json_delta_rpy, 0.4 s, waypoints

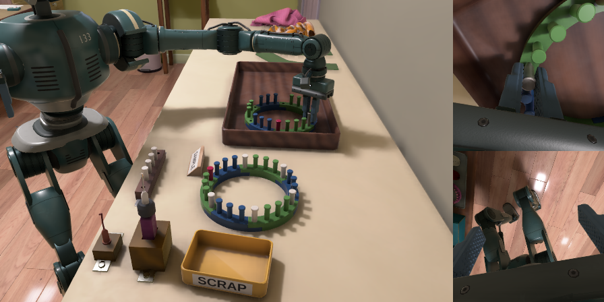R 293 -252 227, 0 0 -100, -28 -96 0, 110. L 528 538 59, 3 0 -100, -99 -15 -3, 14. Base. Camera 1136 -317 554, -65 56 -52, 65 76 0

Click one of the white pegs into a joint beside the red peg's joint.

{"right": {"position": {"x": 0.4, "y": 0.8, "z": -1.0}, "rotation": {"roll": 0.0, "pitch": 0.1, "yaw": 0.0}}, "left": {"position": {"x": 0.0, "y": 0.0, "z": -12.0}, "rotation": {"roll": -0.1, "pitch": 0.1, "yaw": 0.0}, "grip": 0.00}, "base": {"forward": 0.5, "left": -0.4, "turn_left": 0.0}}
